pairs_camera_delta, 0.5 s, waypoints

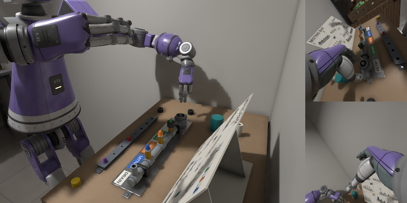R -99 -137 405, 52 -15 84, 83 -13 -54, 96, tips 15 -12 123, 21 106 124, 4 106 125, -13 107 122. L 144 -22 914, 4 91 42, 16 -42 89, 46, tips 15 -16 124, 24 -77 125, 7 -77 125, -10 -40 66. Base. Camera 1356, -4 -91 -42

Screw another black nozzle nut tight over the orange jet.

R: position x=+0 y=+0 z=+0 | L: position x=+40 y=-7 z=+83 rotation rx=-2.2 ry=-40.4 rz=-18.7 grip=+1 ring ring_x=+0 ring_y=+0 ring_z=+0 | base forward=+0 left=+0 turn_left=+0.0
